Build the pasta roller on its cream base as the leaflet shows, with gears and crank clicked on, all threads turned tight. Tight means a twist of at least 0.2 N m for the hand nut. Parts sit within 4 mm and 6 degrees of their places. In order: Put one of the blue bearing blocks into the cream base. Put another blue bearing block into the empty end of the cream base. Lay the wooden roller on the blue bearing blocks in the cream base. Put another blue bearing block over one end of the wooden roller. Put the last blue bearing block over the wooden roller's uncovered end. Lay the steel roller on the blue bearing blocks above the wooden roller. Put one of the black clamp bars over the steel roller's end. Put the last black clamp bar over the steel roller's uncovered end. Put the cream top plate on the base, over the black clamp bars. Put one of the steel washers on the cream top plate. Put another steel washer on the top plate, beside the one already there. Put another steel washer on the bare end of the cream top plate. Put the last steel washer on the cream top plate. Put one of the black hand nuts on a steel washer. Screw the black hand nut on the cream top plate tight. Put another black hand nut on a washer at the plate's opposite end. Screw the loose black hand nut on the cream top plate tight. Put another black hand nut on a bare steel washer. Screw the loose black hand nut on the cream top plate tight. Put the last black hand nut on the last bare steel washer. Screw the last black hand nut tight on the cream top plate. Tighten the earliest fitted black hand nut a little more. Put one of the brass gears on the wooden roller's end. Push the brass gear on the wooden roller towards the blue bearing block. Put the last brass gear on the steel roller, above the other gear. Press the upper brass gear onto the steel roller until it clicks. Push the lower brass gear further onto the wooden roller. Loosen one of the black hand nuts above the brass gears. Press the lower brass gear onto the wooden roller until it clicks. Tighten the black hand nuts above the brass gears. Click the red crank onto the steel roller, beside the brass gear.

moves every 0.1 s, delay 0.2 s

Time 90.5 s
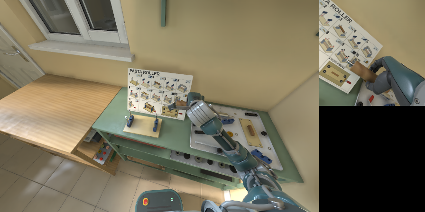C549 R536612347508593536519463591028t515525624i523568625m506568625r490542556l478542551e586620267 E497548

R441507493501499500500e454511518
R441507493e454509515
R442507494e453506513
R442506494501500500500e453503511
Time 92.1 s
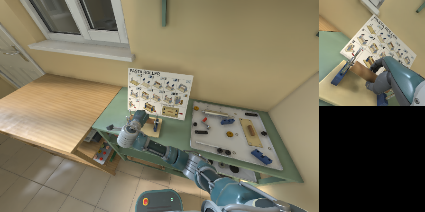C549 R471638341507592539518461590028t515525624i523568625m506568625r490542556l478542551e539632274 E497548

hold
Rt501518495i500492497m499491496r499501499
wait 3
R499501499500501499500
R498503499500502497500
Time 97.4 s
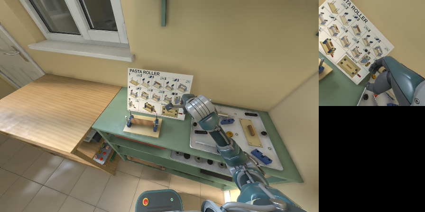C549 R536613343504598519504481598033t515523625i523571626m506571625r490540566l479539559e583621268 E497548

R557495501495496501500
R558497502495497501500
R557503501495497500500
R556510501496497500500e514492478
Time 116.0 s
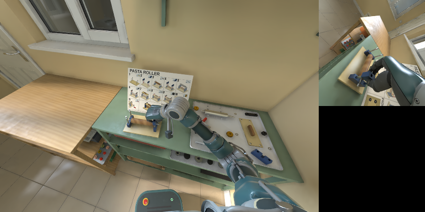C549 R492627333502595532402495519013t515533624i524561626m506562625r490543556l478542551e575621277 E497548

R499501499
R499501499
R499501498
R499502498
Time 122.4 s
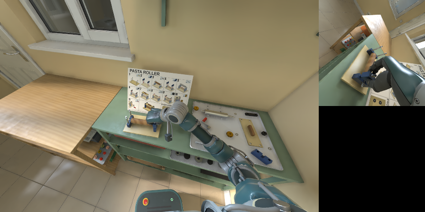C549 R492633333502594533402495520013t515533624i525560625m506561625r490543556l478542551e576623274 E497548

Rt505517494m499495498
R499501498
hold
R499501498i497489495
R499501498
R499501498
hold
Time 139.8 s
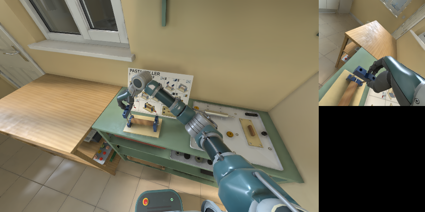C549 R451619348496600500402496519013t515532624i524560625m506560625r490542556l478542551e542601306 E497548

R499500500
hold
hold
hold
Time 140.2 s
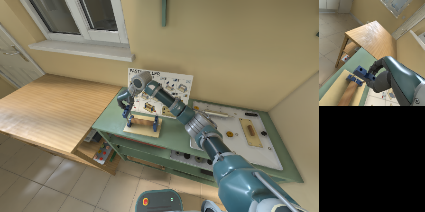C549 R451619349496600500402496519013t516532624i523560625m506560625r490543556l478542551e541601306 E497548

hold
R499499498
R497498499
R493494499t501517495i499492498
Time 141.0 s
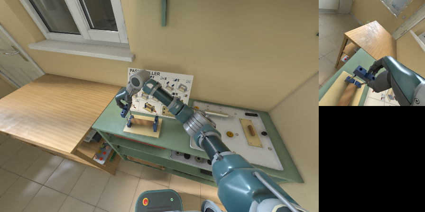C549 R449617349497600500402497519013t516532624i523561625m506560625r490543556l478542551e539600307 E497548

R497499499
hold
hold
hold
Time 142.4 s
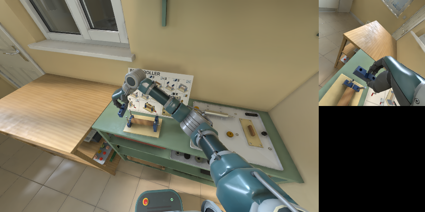C549 R446617349497600501402497518013t515532624i523560625m506560625r490543556l478542551e536599307 E497548

R505501498499499500500
R505500498499499500500
R505501499499499500500
R505501499499499501500
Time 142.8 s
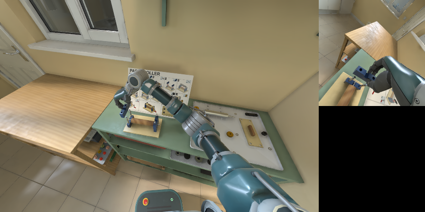C549 R448617348496600499402497517013t515532624i523560625m506560625r490543556l478542551e538600307 E497548

R505501499499499501500
R505501498499499500500
R505501498499499500500
R502502500
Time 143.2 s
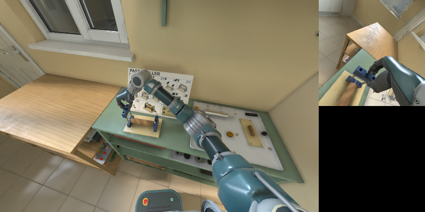C549 R450618348495600498401496516013t515532624i523560625m506560625r490543556l478542551e540600306 E497548

R499503501
R498503500
R499504499
R500504499
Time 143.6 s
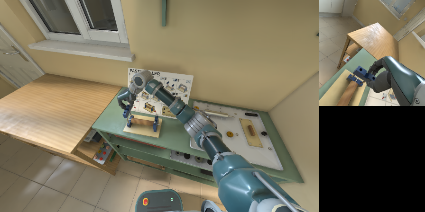C549 R451619349495600497401496515013t515532624i523560625m506560625r490543556l478542551e541601306 E497548

R500504498
R499503498
hold
hold
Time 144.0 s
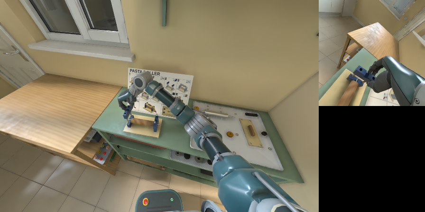C549 R451621349495600497401496515013t515532624i523561625m506560625r490543556l478542551e541602305 E497548

hold
R500500499
hold
R500502500
R500504499
R499505499
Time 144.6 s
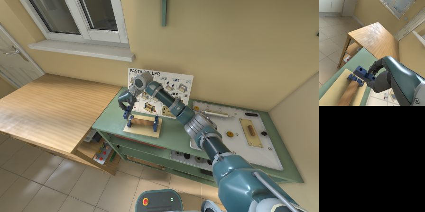C549 R452621349495600497401496515013t515532624i523561625m506560625r490543556l478542551e541602305 E497548

R499505499
R500505499
R500506499
R499506498
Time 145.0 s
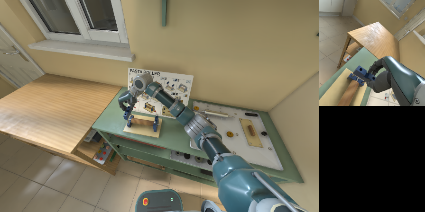C549 R451623349495600497401496515013t515532624i523560625m506560625r490543556l478542551e541603305 E497548

R499506498
R500505499
R500505499
R500505499
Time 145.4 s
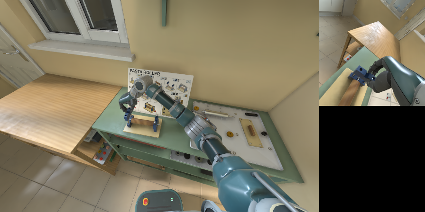C549 R452626349495600497401496515013t515532624i523561625m506560625r490543556l478542551e541604304 E497548

R500505499
R500505499
R499505499
R499505499
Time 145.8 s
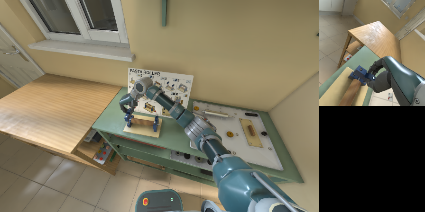C549 R452628349495600497401496515013t515532624i523561625m506560625r490543556l478542551e542605303 E497548

R500505499
R500505499
R500505499
R499505499
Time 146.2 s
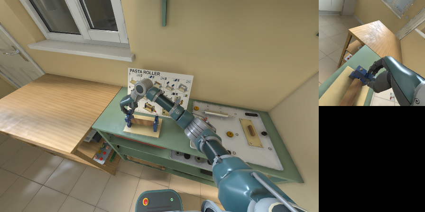C549 R452631349495600497401496515013t515532624i523561625m506560625r490543556l478542551e542606303 E497548

R499505499
R500505499
R500505499
R500505499
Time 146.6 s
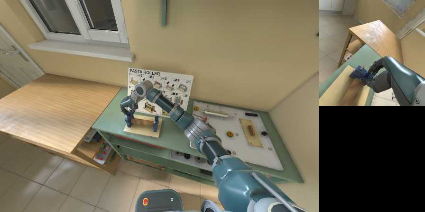C549 R451633349495600497401496515013t515532624i523561625m506560625r490543556l478542551e541606302 E497548

R500505499t500515495i499491497
R499504499
hold
R498500499
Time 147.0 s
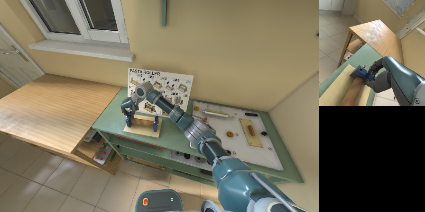C549 R452635349495600497401496515013t515532624i524561625m506560625r490543556l478542551e542607302 E497548

hold
hold
hold
Rt500509498i499495498m500495498
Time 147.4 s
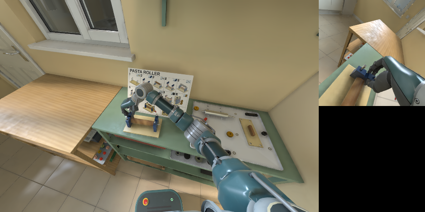C549 R451636349495600497401496515013t515532624i524560625m506560625r490543556l478542551e541608301 E497548

Rt500501500i500499500m500499500
Rt500499500i500501500m500501500
R500500499t500499500i500502500m500502500
Rt500499500i500502500m500502500
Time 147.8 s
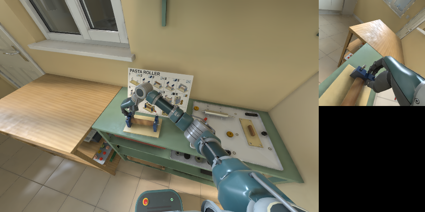C549 R451636349495600497401496515015t515531624i524561625m506560625r490543556l478542551e541608301 E497548

Rt500498500i500503500m500503500
Rt500495500i500506500m500507500r500499502l500499501
Rr500500504l500498505
Rm500504500r500499504l500499504
Rr500497504l501498504
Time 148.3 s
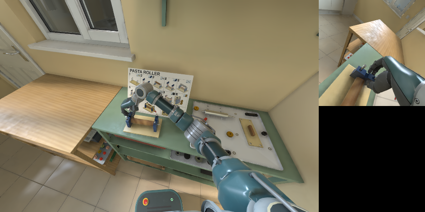C549 R451636349495600497401496515022t515528624i524565625m506565625r490543557l478541551e541608301 E497548

R499494499r500498504l501499504
R499481499r500499505l501499504
R505468497t500495500i500505500m500505500
R518461492500503500500t500491500i500509500m500509500
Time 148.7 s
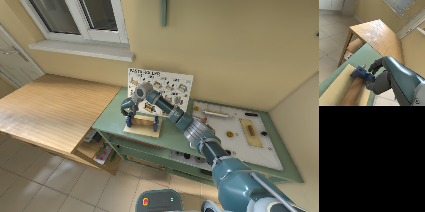C549 R451635349495600497401496515028t515525624i524568625m506569625r490540562l479539556e541607302 E497548

R532462488500505500500
R545471484500507500500m500504500
R553479482499508499500
R556484481499509499500
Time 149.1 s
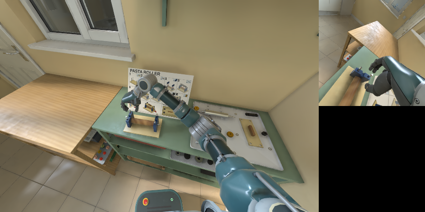C549 R459620347495600498402495519043t515518624i524576625m506576626r490540566l479539559e548604303 E497548

R556487482499510499500
R557490485499512499500
R558494490499514499500
R559500496499516499500
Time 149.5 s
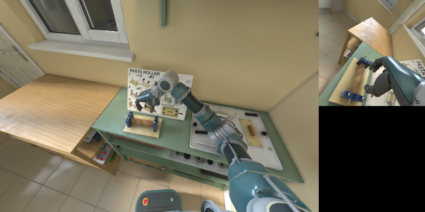C549 R482612340495600498405496532046t515516624i524577625m506577626r490540566l479539559e568605297 E497548

R558506502499519499500
R557512507500521499500
R556515511500522499500
R555516513500523499500
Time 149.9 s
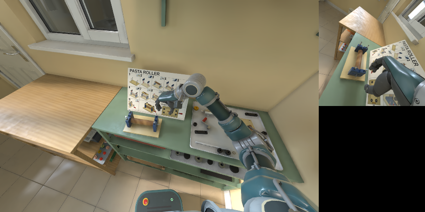C549 R508612339495600498416497554046t515516624i524577625m506577626r490540566l479539559e588604285 E497548

R555516513500523498500
R556516513500523498500
R556516513500524499500
R555516513500524499500
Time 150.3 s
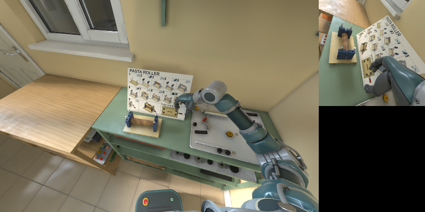C549 R533619345496600500439498579046t515516624i524577625m506577626r490540566l479539559e602602271 E497548

R555515513500523498500
R555515514500523498500e508497483
R556516514500523499500
R556516513500523499500
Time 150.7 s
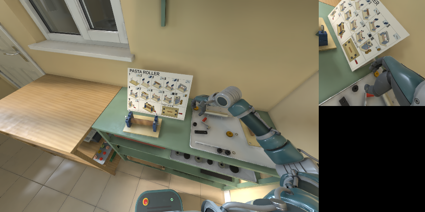C549 R557626351497600500470499595046t515516624i524577625m506577626r490540566l479539559e609598261 E497548

R555515513500522498500
R551514512500521498500
R544512511501519498500
R533509508501514499500
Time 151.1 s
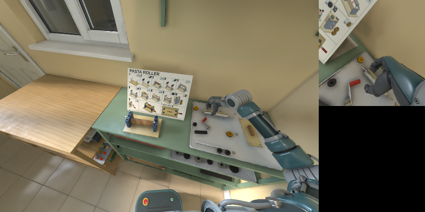C549 R582633357498600500503500600046t515516624i524577625m506577626r490540566l479539559e611598256 E497548

R520505504500509499500
R507501501
R500500500
hold
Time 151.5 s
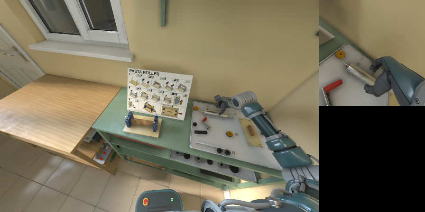C549 R598638361499600500525500597046t515516624i524577625m506577626r490540566l479539559e610599257 E497548

hold
hold
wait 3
R497507502500501500500
R496516506
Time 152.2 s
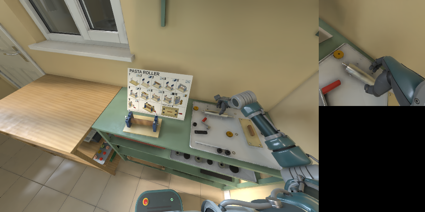C549 R598638361500600500525500597046t515516624i524577625m506577626r490540566l479539559e610599257 E497548

R496524507501501500500
R497525505501501500500t500503500i500497500m500497500
R498523501t500509500i500492500m500491500
R499517499t500512500i500488500m500488500
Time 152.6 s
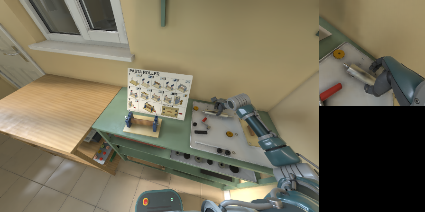C549 R597646364500600500527500596046t515516624i524577625m506577626r490540566l479539559e607602258 E497548

R499510499t500511500i500488500m500488500
Rt500502500i500498500m500500499
Rt501510497i499496498m500495497r500500499
Rt503523492i498490496m499489494r500500497l500501498
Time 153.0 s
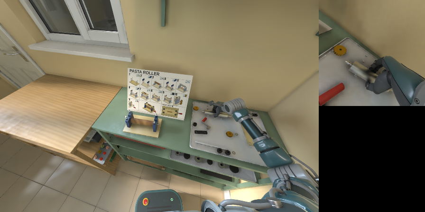C549 R597652364500600500527500596028t515524625i524567626m507568627r490540566l479539559e605605258 E497548

Rt504531488i498484495m499483493l501500497
Rr500500497l501500497
Rt503530489i498483495m499483494r500500497l501501497
Rl500500498
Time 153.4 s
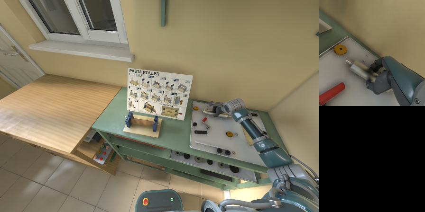C549 R597653364500600500527500596025t515528623i524567625m506568625r490540563l479539557e605606258 E497548

Rr500500497l500500498
R499497499l500500498
R499496499r500501497l500501498
R499495499
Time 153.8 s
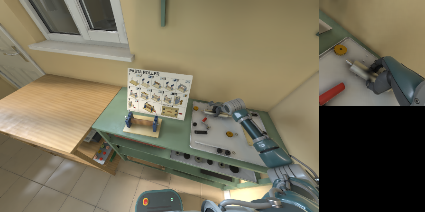C549 R597653364500600500527500596025t515527624i524567625m506567625r490540560l479539554e605606258 E497548

hold
Rr499501499l500501499
hold
hold
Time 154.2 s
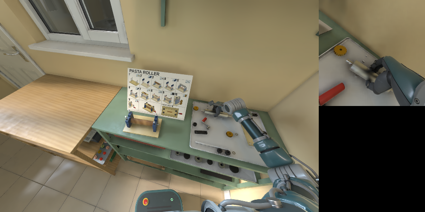C549 R597652364500600500527500596024t515527624i524567625m506567625r490541557l478541552e605605258 E497548

R498485498r500501499l500501499
R495472496
R482464487502500499500
R467464477502500499500
R459464471503500499500
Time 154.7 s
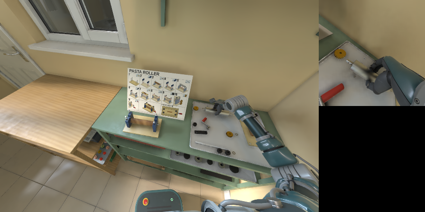C549 R595645363500600501527499596024t515527624i524567625m506567625r490542556l478542551e606604258 E497548

R457466469503500499500
R456468469503499499500
R455469470503499499500
R451472473504499499500
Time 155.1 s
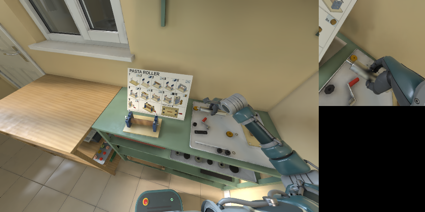C549 R578630352501600506527494596024t515527624i524566625m506567625r490542556l478542551e610601253 E497548

R446477478506499499500
R442484484508499498500
R440490490509499498500
R438495494509499498500e465526529
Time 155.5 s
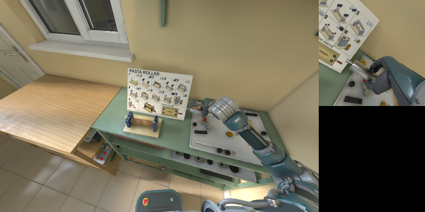C549 R557620342503599514526486596024t515527624i524566625m506566625r490542556l478542551e607604256 E497548

R438499497510499498500
R438501498511499498500
R439501498510499498500
R439500498510498498500e454517521
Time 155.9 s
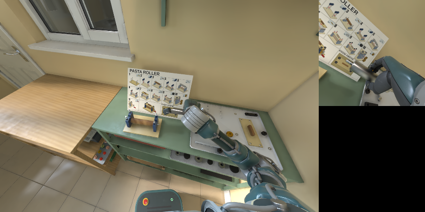C549 R532619340506596528524471593024t515527624i524566625m506566625r490542556l478542551e591616268 E497548

R439500498511498498500e454513519
R439501498511499497500e453511516
R439501498511499497500e451508514
R438501499511499498500e447512504
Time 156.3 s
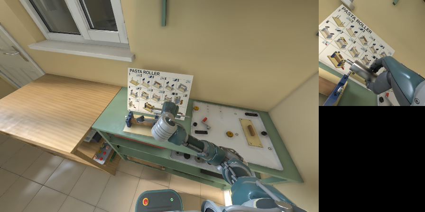C549 R506619340509590542521457588024t515527624i524566625m506566625r490542556l478542551e571624276 E497548

R440502498510498498500e447512498
R445508498509498498500t502531488e457507497
R455515498508499499500e468503498
R474520499505499499500e485503496
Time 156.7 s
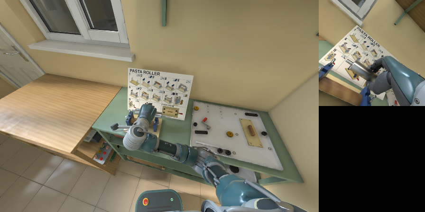C549 R480620340512582556517443581024t515527624i524566625m506566625r490542556l478542551e548629279 E497548

R491521499e498504494
R500513499e503502496
R501503498500500501500
hold
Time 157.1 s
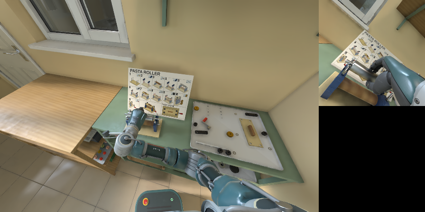C549 R471629340512579560515438577024t514527624i524566625m506566625r490542556l478542551e540630277 E497548

hold
R500499499
hold
hold
hold
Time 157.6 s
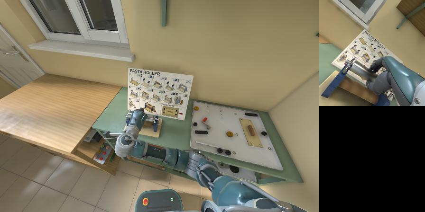C549 R471630340512579560516438577024t514527624i524566625m506566625r490542556l478542551e541630276 E497548

hold
hold
hold
R499500499
R499501499
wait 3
